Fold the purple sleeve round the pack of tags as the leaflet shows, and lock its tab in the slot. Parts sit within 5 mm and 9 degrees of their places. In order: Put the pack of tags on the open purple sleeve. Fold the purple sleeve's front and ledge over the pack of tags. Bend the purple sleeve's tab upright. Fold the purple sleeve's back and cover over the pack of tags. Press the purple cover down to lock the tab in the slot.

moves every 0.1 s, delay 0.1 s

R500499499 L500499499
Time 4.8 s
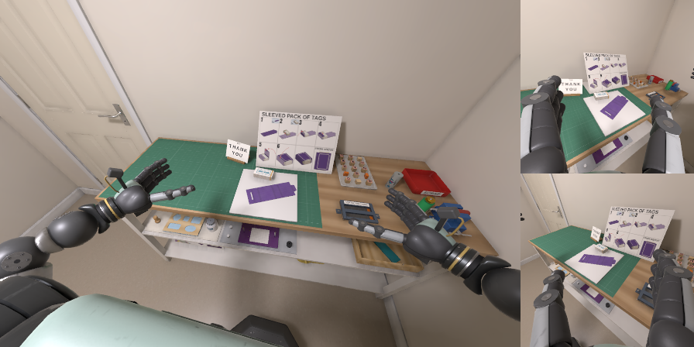C544 R578595315453525585587498549126t500425645i523574647m500574647r477574647e598627204 L438590340567508574575492434126t500576645i523426647m500426647r477426647e403625226

B503498505
B509492517
B518485533
B527479547
B534474558
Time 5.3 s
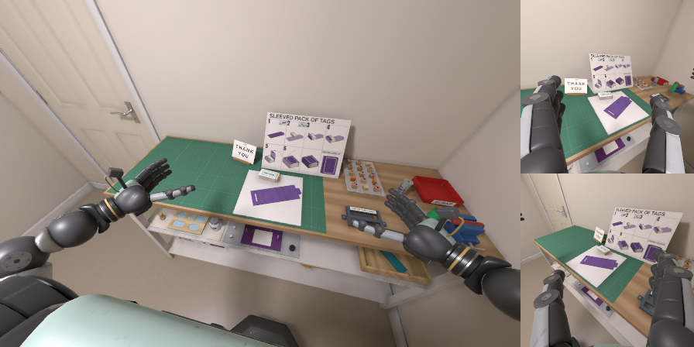C544 R578594315454525585587497549126t500425645i523574647m500574647r477574647e598627202 L438590340567507574575492434126t500576645i523426647m500426647r477426647e403625228

B539471565
B539470567
B538471566
B534474560
B528479549
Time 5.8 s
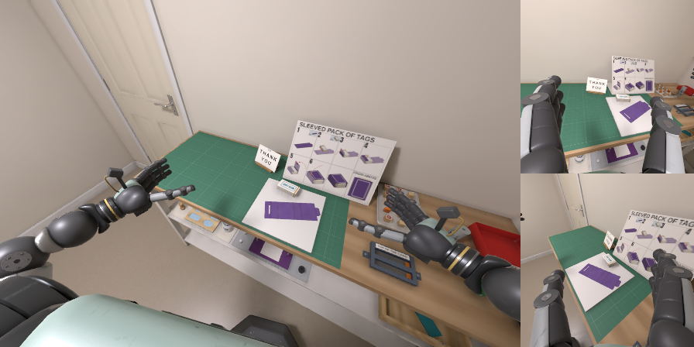C544 R578595315453525585587498549126t500425645i523574647m500574647r477574647e595627200 L438590340567508574575492434126t500576645i523426647m500426647r477426647e400624226

B520485536
B511491520
hold
hold
hold
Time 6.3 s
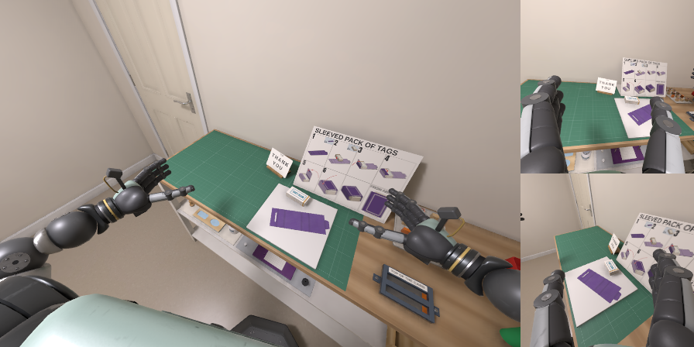C544 R577595315453525585587498549126t500425645i523574647m500574647r477574647e598627203 L438590339567508574575492434126t500576645i523426647m500426647r477426647e402624225

hold
hold
hold
hold
hold
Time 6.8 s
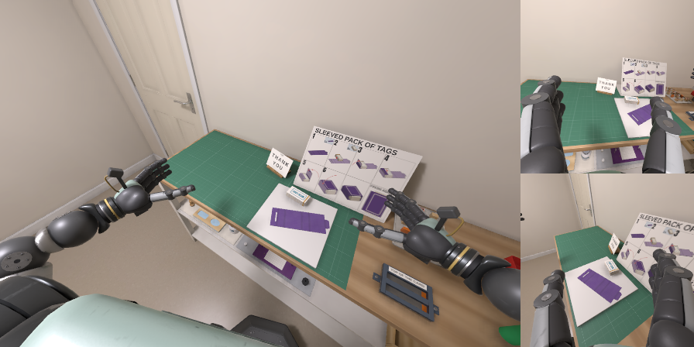C544 R578595315453525585587498549126t500425645i523574647m500574647r477574647e598627204 L438590340567508574575492434126t500576645i523426647m500426647r477426647e403624225

hold
R495501506497495496500t500503500i500497500m500497500r500497500e527487507 L505499499503504505500
R491503513493489492500t500505500i500495500m500495500r500495500e553471518 L511500500507507510500
R489506519489485489500e563459535 L516500501509510513500
R487507523487483487500t500502501i500499500m500499500r500499500e566444546 L519500501510513516500
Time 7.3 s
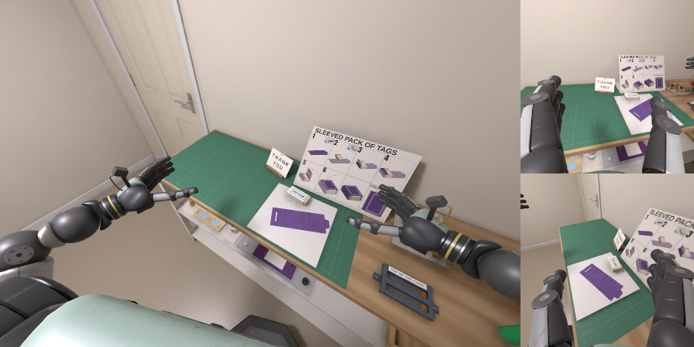C544 R575596319447535577581495558123t500428645i523570647m500570647r477570647e610621208 L441590340571509570570504429126t500576645i523426647m500426647r477426647e400624228

R487506521488484487500t500499500e559436543 L517500501510512515500
R489505517490487489500t500501500i500501500m500501500r500501500e541444540 L514500500509510513500
R490504514491488490500t500506502i500496501m500496501r500496501e521461546 L512499498508509512500
R490503513491488490500t500512503i500493502m500493502r500493502 L512499498507509511500
R490503515491488491500t500513503i500492502m500492502r500492502e499479554 L512499499507508511500
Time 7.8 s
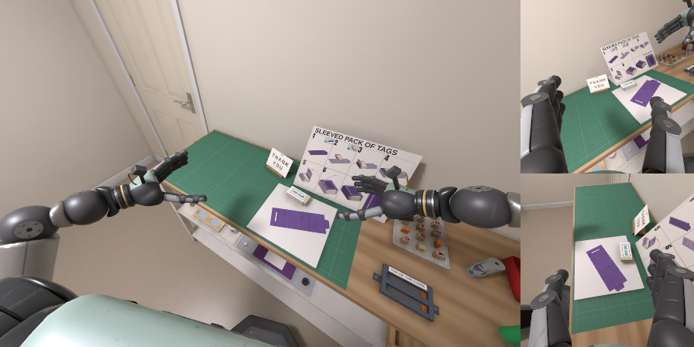C544 R568600329440561551561493579119t500431646i523568647m500568647r477568647e635593232 L450590340580519557549533419126t500576645i523426647m500426647r477426647e390618237

R489503516491488491500t500496498i500502499m500502499r500502499e499471550 L512499500508508511500
R489503515492488490500t500494498i500503499m500503499r500503499e501460545 L513499500508509511500
R489503515493488489500t500492497i500504498m500504498r500504498e499454543 L513500499508509511500
R488504516495487487500t500496498i500502499m500502499r500502499e494453542 L514499499508509512500
R486504518497485485500e487452544 L516499499509510514500
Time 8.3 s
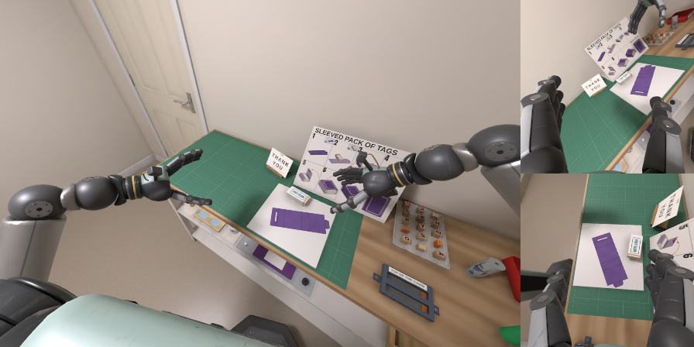C544 R562603338444579527540497592117t500432646i523567647m500567647r477567647e635575258 L457591340584529546526553419126t500576645i523426647m500426647r477426647e382612246

R484506521497483482500e477447548 L518500500510512516500
R483508523497482480500e467445553 L520501500511514517500
R482508525498481478500e453444552 L520504500513515518500
R481508526498479477500e440444551 L520508499513515519500
R481508525498479477500e432450544 L518511498513515519500
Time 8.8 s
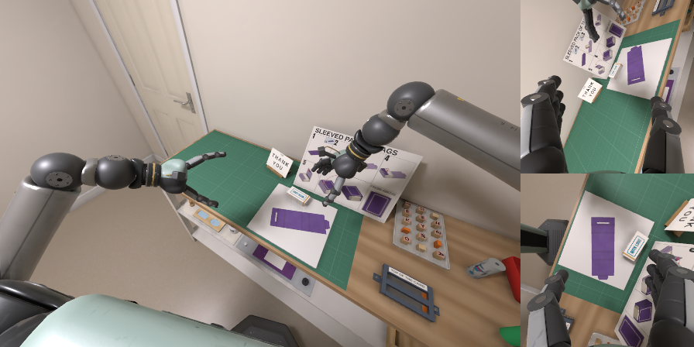C544 R553607350470595506504495600119t500431645i523568647m500568647r477568647e620547284 L468593340581548533486571431126t500576645i523426647m500426647r477426647e373597263

R481510524500479477500e424457537 L515515498514515519500
R482513522504480478500e428465526 L512518499514515520500
R484517520508480479500 L510519499513515520500
R488523516511479479500 L509520498512514518500e508486529
R490529512511479480500 L510520498510511515500e510496524
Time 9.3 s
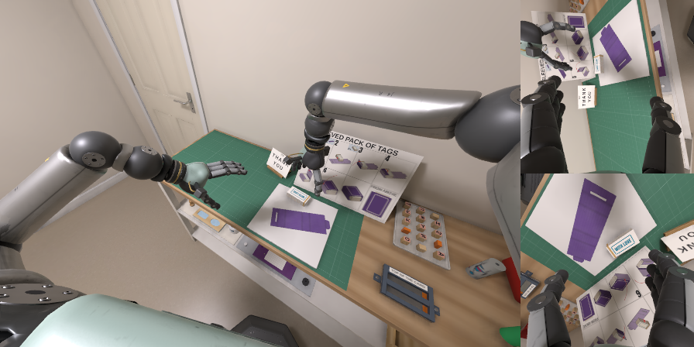C544 R545615364510599508464496593119t500430645i523568647m500568647r477568647e584526301 L475603340568568526443572460126t500576645i523426647m500426647r477426647e371579280

R491532508511478480500 L508517498507507510500e509499516
R493533505511478480500 L505513498e504500506
R494533503510481483500 L503508498e500500500
R495533502508486488500
R497528502505492493500 L501499498500500500500
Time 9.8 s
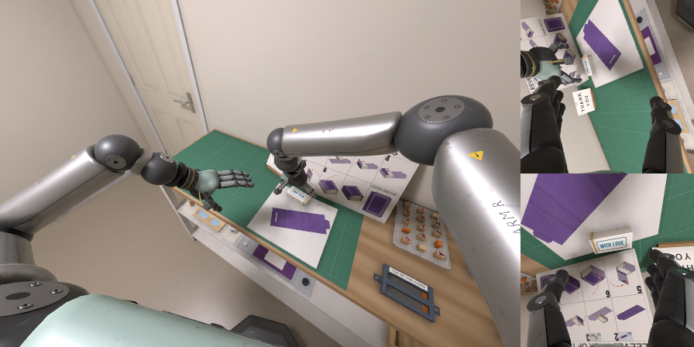C544 R540632369535587535430499572119t500430645i523568647m500568647r477568647e567531306 L478610340562574526432567471126t500576645i523426647m500426647r477426647e373577286

R499520502
R500511501
hold
hold
hold
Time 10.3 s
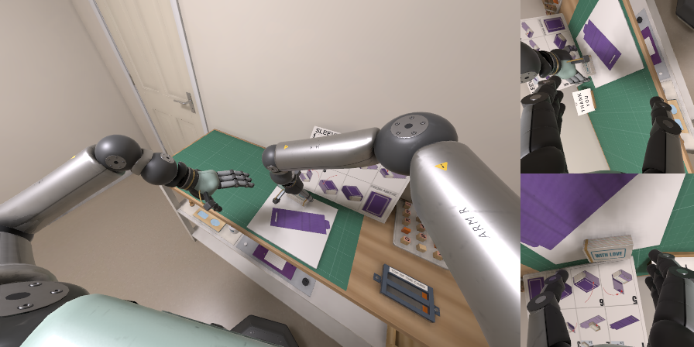C544 R539640370537584540427500568119t500430645i523568647m500568647r477568647e562538307 L478610340562574526432567471126t500576645i523426647m500426647r477426647e373577286

R501499499
hold
L502499498
hold
L501498498
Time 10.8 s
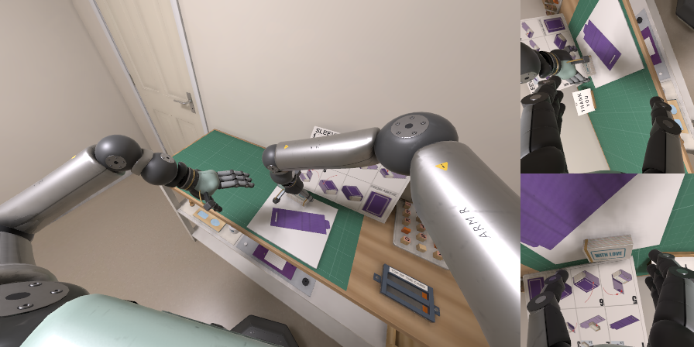C544 R540640370537584540427500568119t500430645i523568647m500568647r477568647e562538307 L478610339562574526432567471126t500576645i523426647m500426647r477426647e373577286

hold
hold
R503504501500499500500
R505510504500498500500
R508516507500497500500
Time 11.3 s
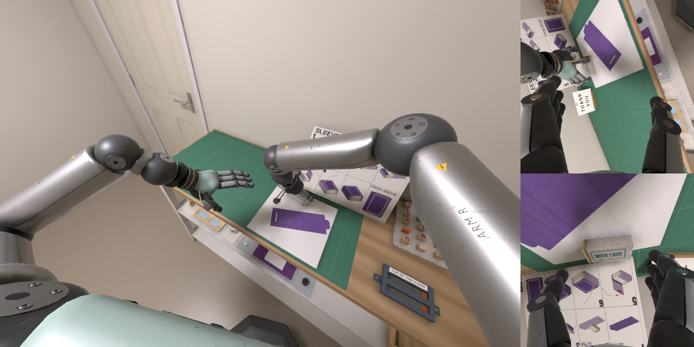C544 R540642371537584540426500568119t500430645i523568647m500568647r477568647e562538307 L478610339562574526432567471126t500576645i523426647m500426647r477426647e373577287

R509520508500497500500
R508521509501497500500e506525502
R507521507e509528500
R507518505e505524500
R505512503e502514501
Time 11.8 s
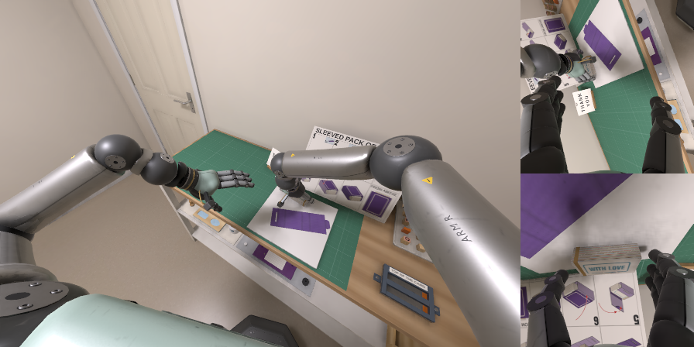C544 R544653376536584541424501565119t500430645i523568647m500568647r477568647e565549308 L478610339562574526432567471126t500576645i523426647m500426647r477426647e373577286

R502505500e500508500
hold
hold
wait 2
R501498498
hold
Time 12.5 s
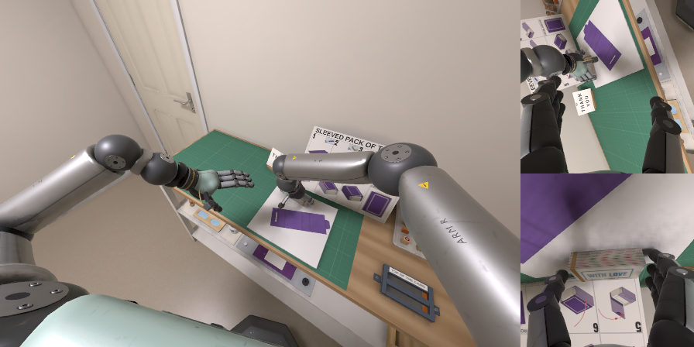C544 R545655377536584542424500564119t500430645i523568647m500568647r477568647e566552308 L478610339562574526432567471126t500576645i523426647m500426647r477426647e373577286

R501499498
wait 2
Rt500502500i500499500m500499500r500499500
Rt500506500i500495500m500495500r500495500
Rt500509500i500492500m500492500r500492500
Rt500511500i500490500m500490500r500490500
Rt500509500i500489500m500489500r500489500
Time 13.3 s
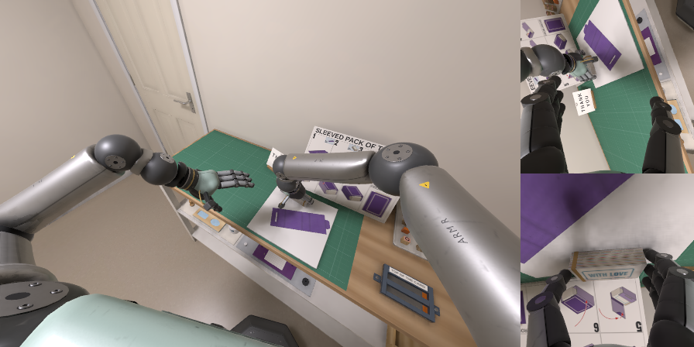C544 R545655376536584542424500565106t500437645i523561647m500561647r477561647e566552308 L478610339562574526432567471126t500576645i523426647m500426647r477426647e373577286

Ri500489500m500489500r500489500
Rt500502500i500496500m500496500r500496500
Rt500498501i500501500m500501500r500502500
Rt500504502i500500501m500500501r500502501
Rt500508502i500498501m500498501r500499501
Rt500507501i500496500m500496500r500498500
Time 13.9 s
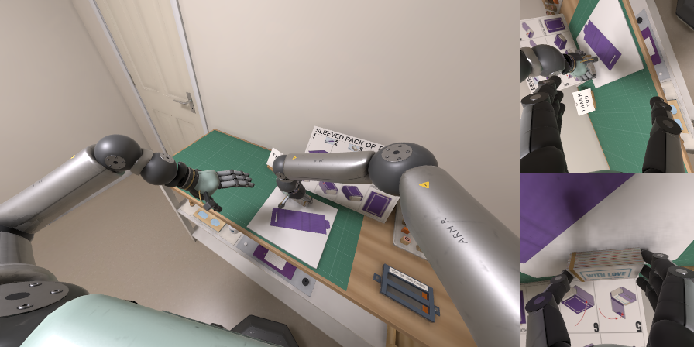C544 R545655376536584542424500564099t500439646i523556647m500556647r477554647e566552308 L478610339562574526432567471126t500576645i523426647m500426647r477426647e373577286

Rt500509500i500491500m500491500r500494500
hold
Rt500509500m500491500r500495500
Rt500510500i500492500
R501498498
R501494499r500499500
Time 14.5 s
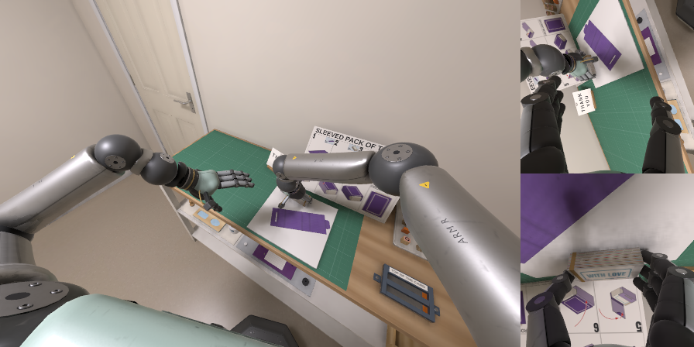C544 R545655376536584542424500564094t500442645i523554647m500554647r477548647e566552308 L478610339562574526432567471126t500576645i523426647m500426647r477426647e373577286

R501490499500498500500
R501485497500488501500
R501482495500476501500
R502485490500471500500
R500490484500470500500e543487489
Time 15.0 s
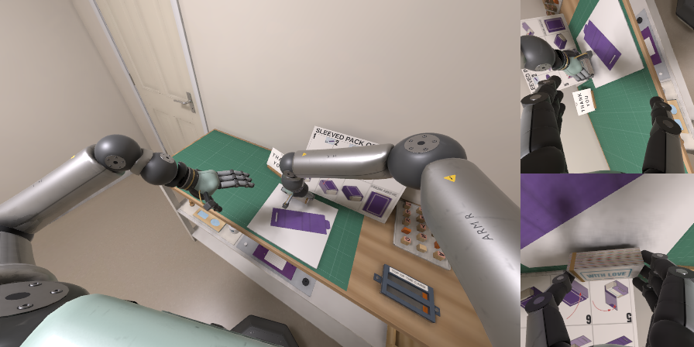C545 R545649376527584548413500549094t500442645i523554646m500554646r477547647e575545306 L478610339562574526432567471126t500576645i523426647m500426647r477426647e373577286

R497494481500469501500e545492486
R496497481500469501500e547500482
R497499481500469500500e543503481
R497499481500469500500e541509480
R497499481500469501500
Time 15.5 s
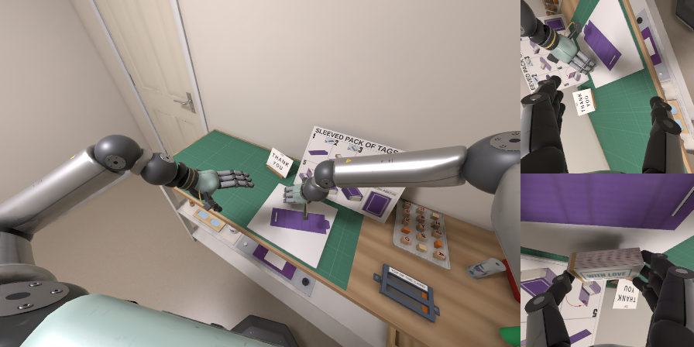C544 R543647367497584555400500494094t500442645i523554646m500554646r477547647e599541298 L478610339562574526432567471126t500576645i523426647m500426647r477426647e372577286

R497499481500469501500e530506481
R497498481500468500500e526508482
R497499482500469500500e520506485
R497499482500469500500e515508488
R497499482500469500500e511507491
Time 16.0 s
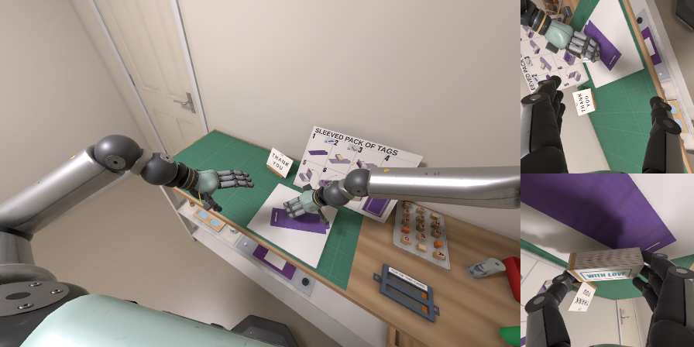C544 R540647357467584543420500439094t500442645i523554646m500554646r477547647e615544288 L478610340562574526432567471126t500576645i523426647m500426647r477426647e372577286

R497499482500469501500e503500497
R497499484500469501500e496495503
R497504487500469500500e492503507
R498509491500472500500e491510509
R499511494500482500500
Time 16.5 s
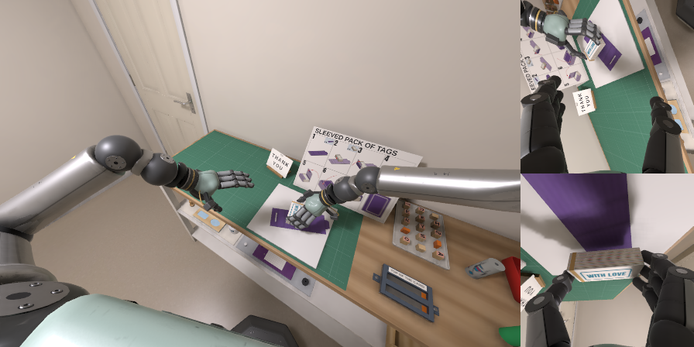C544 R538648349449584518468500405094t500442645i523554646m500554646r477547647e617546287 L478610340562574526432567471126t500576645i523426647m500426647r477426647e372577286

R500508498500493500500
hold
R501500498
hold
hold
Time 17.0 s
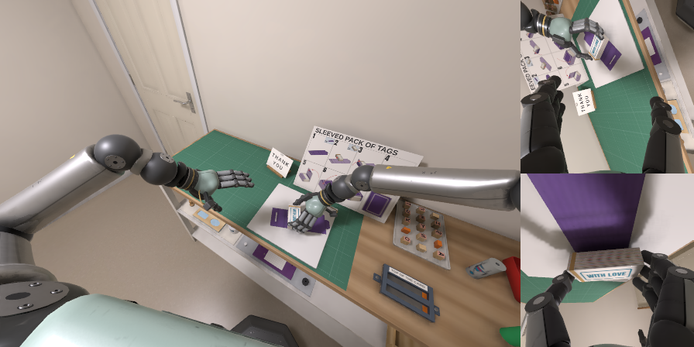C544 R537651347446584509484500401094t500442645i523554646m500554646r477547647e615548289 L478610339562574526432567471126t500576645i523426647m500426647r477426647e372577286

R501501501
R502504502500501500500
R502506501500502500500
R502506501500502500500
R501505501
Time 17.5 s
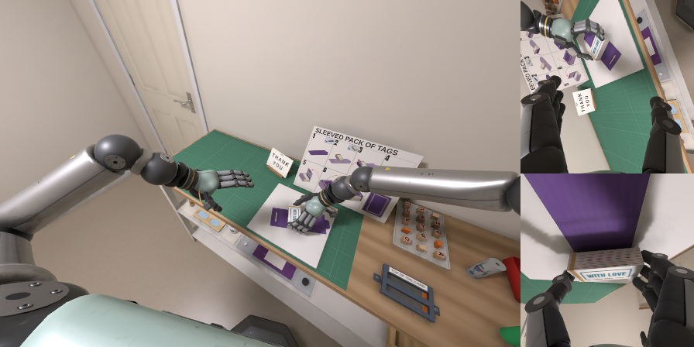C544 R538653348446584509483500402094t500442645i523554646m500554646r477547647e614549289 L478610339562574526432567471126t500576645i523426647m500426647r477426647e372577286

R501504500501501500500
R500502499
R500500498500500500500
hold
hold
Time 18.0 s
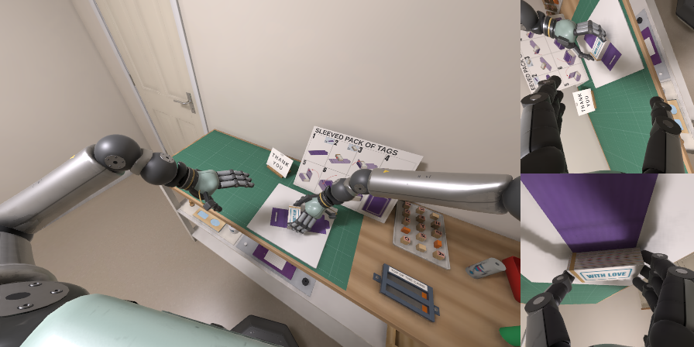C544 R538655349447584511481500402094t500442645i523554646m500554646r477547647e614551289 L478610340562574526432567471126t500576645i523426647m500426647r477426647e372577287

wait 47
Rt500508501i500494500m500494500
Rt500503501i500498500m500498500
Rt500499500i500501500m500501500
Rr500501500
Rt500499500i500501500m500501500r500502500
Ri500501500m500501500
Rt500498500i500503500m500503500r500504500
Rt500494500i500506500m500506500r500511500
Rt500493500i500508500m500508500r500519499
Rt500492500i500510500m500510500r500519498
Rt500493501i500508501m500510501r500516499
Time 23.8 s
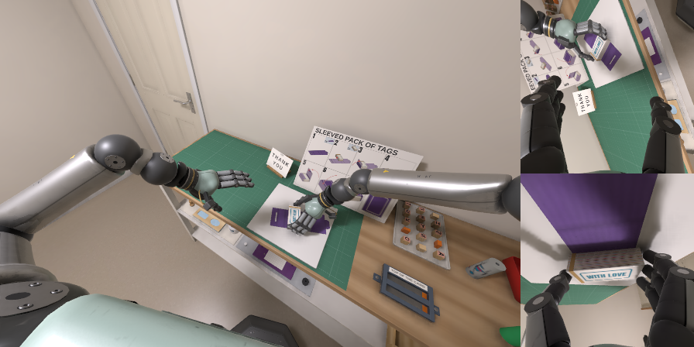C544 R538655348447584510481500402108t500435645i523561646m500561646r477557647e614551289 L478610340562574526432567471126t500576645i523426647m500426647r477426647e372577286

Rt500491500i500506501m500510500r500507500
Ri500506500r500505500
Ri500505500
Rr500502500
hold
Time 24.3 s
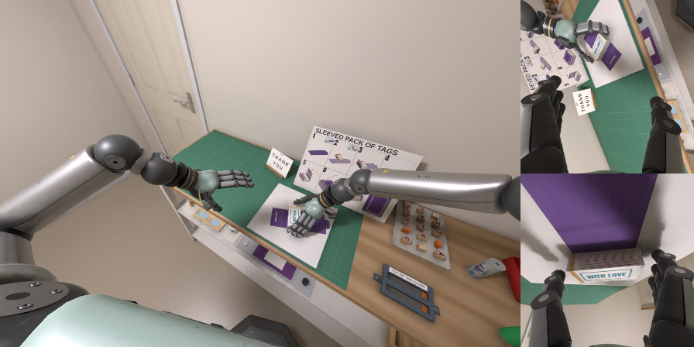C544 R538655348447584510481500402126t500425645i523573647m500574646r477573646e614551289 L478610340562574526432567471126t500576645i523426647m500426647r477426647e372577286

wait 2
R501499499
R502496499
R502491499
R503486498
R504482498500501500500 L501500499500501501500
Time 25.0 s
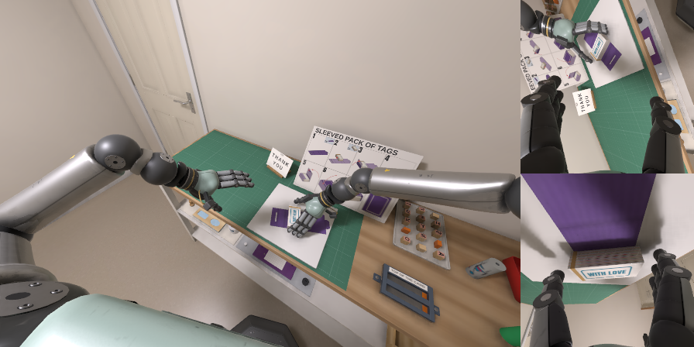C544 R538653348447584510481500402126t500424645i523574647m500574646r477574646e615550289 L478610339562574526432567471126t500576645i523426647m500426647r477426647e372577286

R506481498497508498500 L510506500499504505500e513505520
R507482497493515497500 L520513502499508509500e529506538
R510485497491520496500 L531521506499513514500e544505553
R513489496490522495500 L538527506498516518500e556496561
R515494496489523495500 L541528505498517520500e561481560
